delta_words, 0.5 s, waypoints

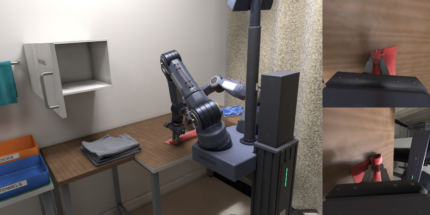R 223 633 1583, 45 64 -63, 36 -77 -52, 22. L 51 640 1418, -11 98 17, -56 -20 80, 17. Base. Camera 665, -2 28 96, 100 6 0

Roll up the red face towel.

R left 12 up 10 away 16 tipaway 6 tipleft 5 close 1 L down 2 tipaway 0 close 3 B500500500
